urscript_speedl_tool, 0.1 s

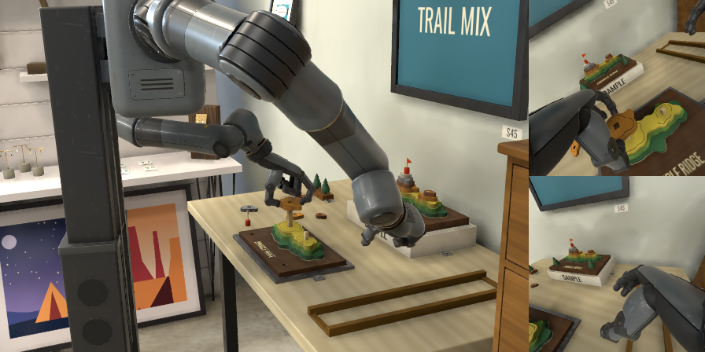R 222 446 1129, -24 74 63, 94 0 35, 64, tips 17 6 124, 27 87 125, 6 87 125, -13 41 66. L 45 468 1399, 3 99 -16, -96 -2 -28, 27, tips 17 -17 108, 27 -76 109, 6 -45 64, -13 -42 57. Base. Camera 566, -1 27 96, 100 3 0

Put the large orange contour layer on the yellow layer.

speedl(in_tool([0.000, 0.000, 0.000, 0.00, 0.00, 0.00]), a=5) # right
rq_move(85) # right
set_thumb([0.000, 0.000, 0.000]) # right
set_index([0.000, 0.000, 0.000]) # right
set_middle([0.000, 0.000, 0.000]) # right
set_ring([0.000, 0.000, 0.000]) # right
speedl(in_tool([-0.002, -0.002, 0.026, 0.00, 0.00, 0.00]), a=5) # left
rq_move(224) # left
set_thumb([0.000, 0.000, 0.000]) # left
set_index([0.000, 0.000, 0.000]) # left
set_middle([0.000, 0.000, 0.000]) # left
set_ring([0.000, 0.000, 0.000]) # left
set_base([0.000, 0.000, 0.00])
